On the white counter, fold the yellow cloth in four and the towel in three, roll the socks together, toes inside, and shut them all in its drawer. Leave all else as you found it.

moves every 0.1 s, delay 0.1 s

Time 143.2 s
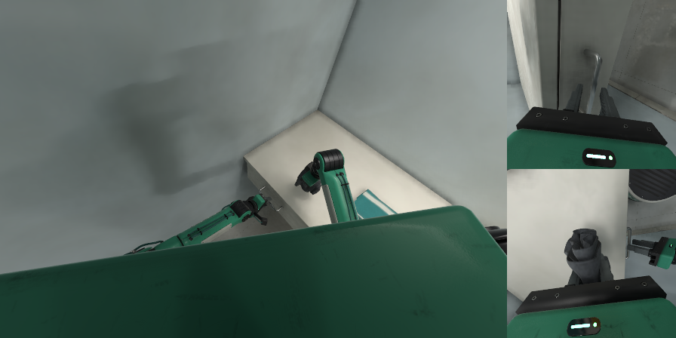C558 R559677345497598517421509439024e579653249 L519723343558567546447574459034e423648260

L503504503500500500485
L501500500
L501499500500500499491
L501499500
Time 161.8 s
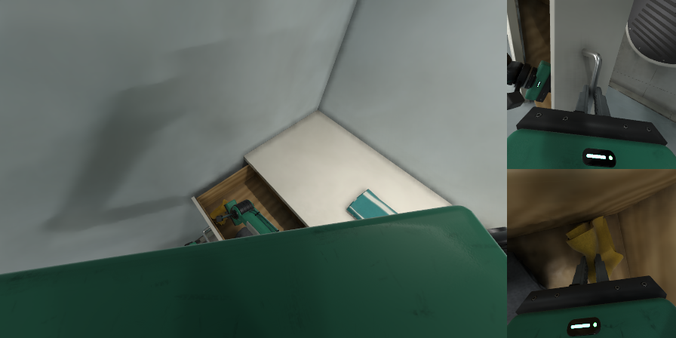C558 R469738329458588520451459577014e547653253 L454725292559567546447574459012e370626222

R510510484
R506505491500500500517
R503500496
R502497498500500500520
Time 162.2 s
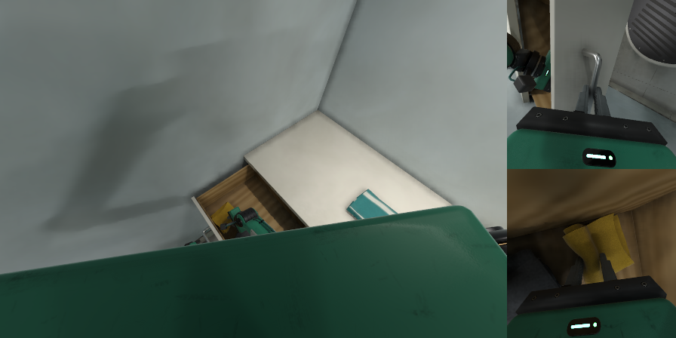C558 R472742323457588521451458577032e550653248 L454725292559567546447574459012e370626222

R502496498e504500500
R501496498
R501497499
hold
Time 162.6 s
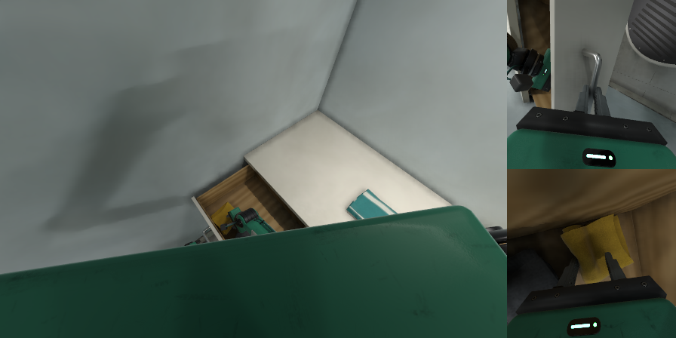C558 R473741323457588521451458577052e551653247 L454726292559567546447574459012e370626222

hold
hold
R502492499499500499500
R504483499498500497500
R506471499496499495500
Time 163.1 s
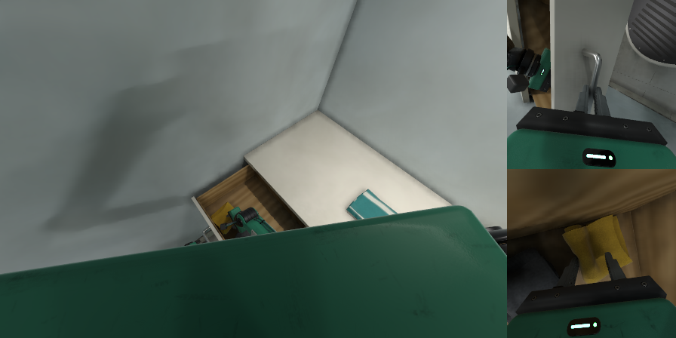C558 R473739322459589520451460577052e552653247 L454726292559567546447574459012e370626222

R508460499495498493500
R511453498494498491500e503501498
R512450497494498491500e502501501
R515449497495499490500e500500503
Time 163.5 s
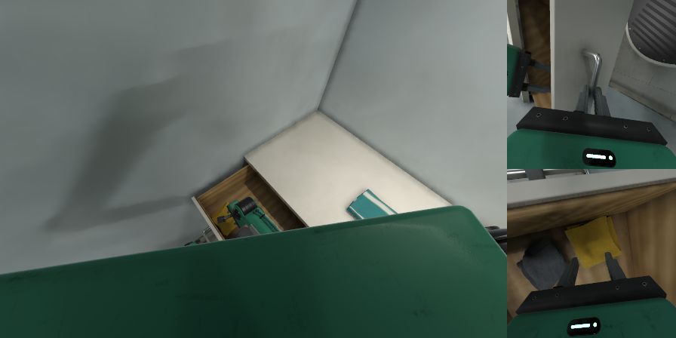C558 R477721322468594512445471579052e553653244 L454725292559567546447574459012e370626222

R517449495495499489500e499500505
R518450495495499489500
R520451496496499488500
R524453496496499488500
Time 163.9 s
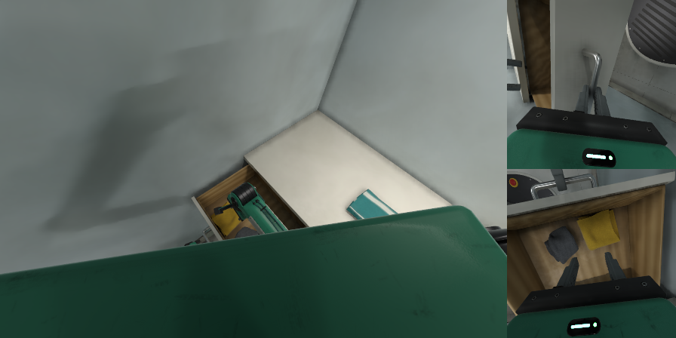C558 R484699320483598505441486579052e553654246 L454725292559567546447574459012e370626222

R530456497496499489500
R539465499496499491500
R547475502497499493503e521501511
R551487504497499495500e529501507
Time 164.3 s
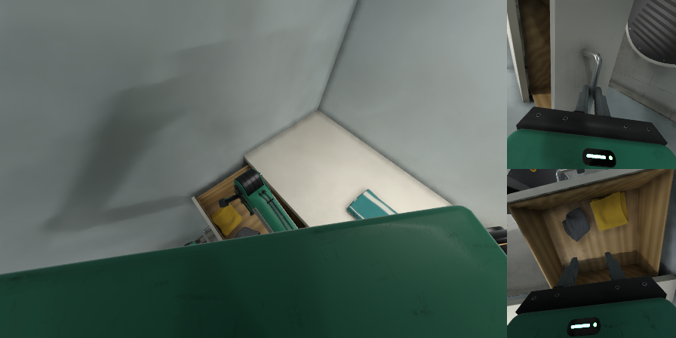C558 R498682319498600500439499579052e554654249 L454725292559567546447574459012e370626222

R553496505e532500501
R554500505498500498500e533499497
R554501505e533498497
R553502505499500499500e533497497
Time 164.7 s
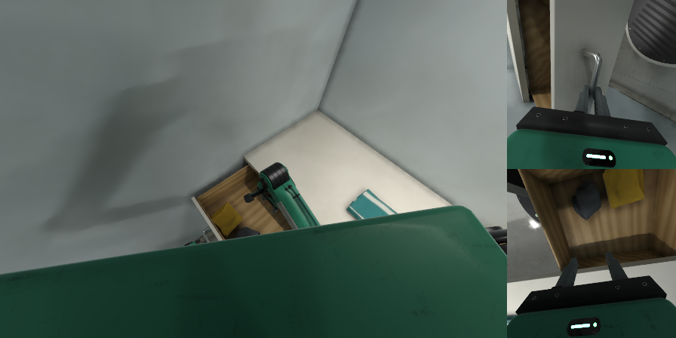C558 R521681322502600497438503579055e568654250 L454726292559567546447574459012e370626222

R553502505499499499503
R553502505498499499500
R553502505498500499500
R552502505499500498500
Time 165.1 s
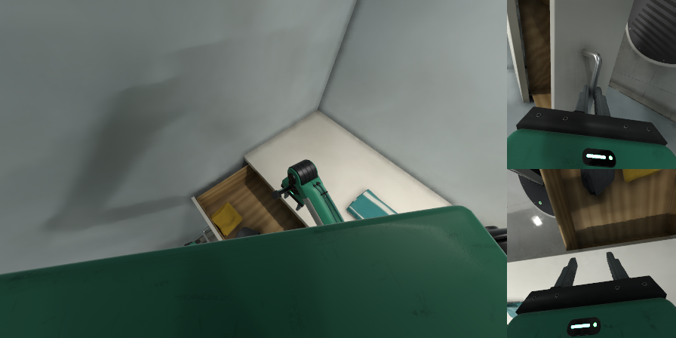C558 R544682324503600495438506578058e582652248 L454725292559567546447574459012e370626222

R552502505
R553502505499500499500e532490498
R553501505498500499500
R553502505
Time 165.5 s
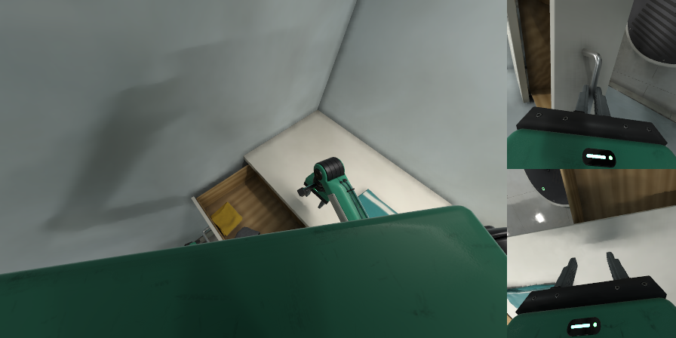C558 R567682327505600493438508578058e595648246 L454725292559567546447574459012e370626222

R553502505499500498503
R553501505
R552501505499500499500
R553502504499500499500
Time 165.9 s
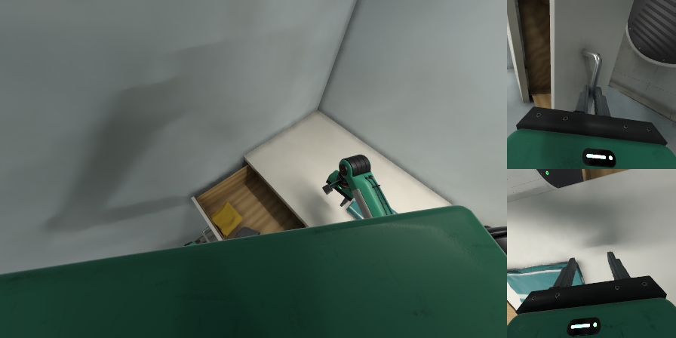C558 R590683329506599491438511578061e607644245 L454725292559567546447574459012e369626222

R553502505499500498500
R551503505499500498500
R549505505499500499503
R541511503499499499500
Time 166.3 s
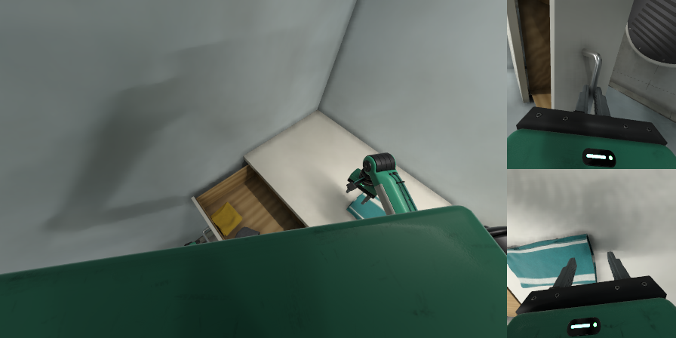C558 R612685332508599489438513577061e616638245 L453725292558567546447574459012e369626222

R529517502
R516518501500500499500
R505515500
R500508499
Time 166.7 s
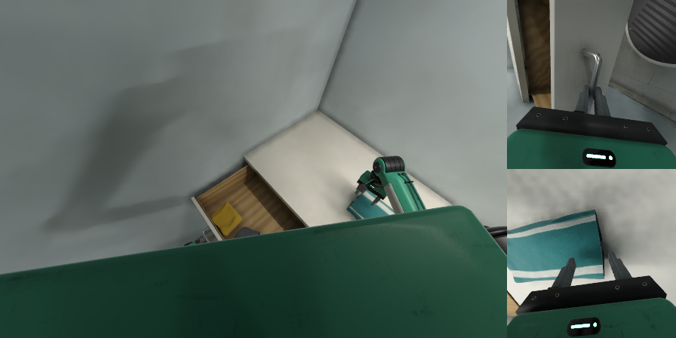C558 R623692333509599488438515577064e620636246 L453725292558567546447574459012e369626222

hold
R500500499
hold
R499501499
R496510497
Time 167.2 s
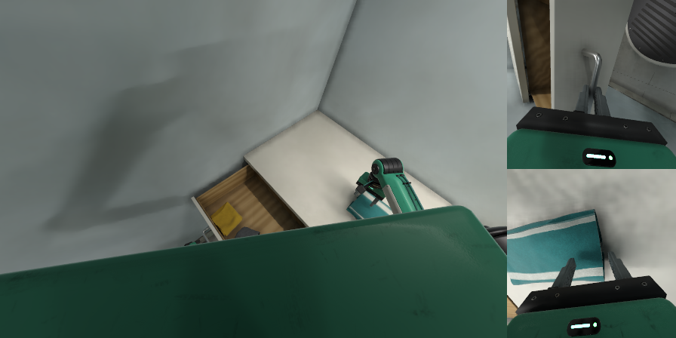C558 R624694333509599488438515577064e620636246 L453725292558567546447574459012e369626222

R494519494
R495515495
R498506498
R500502499
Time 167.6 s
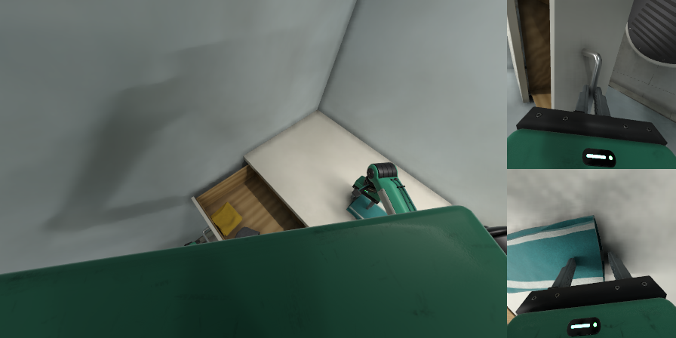C558 R622699332509599488438515577064e618637245 L453725292558567546447574459012e369626222

R501502498500500500489
R502502497500500499500
R503501495499500498482
R504500494497500498500
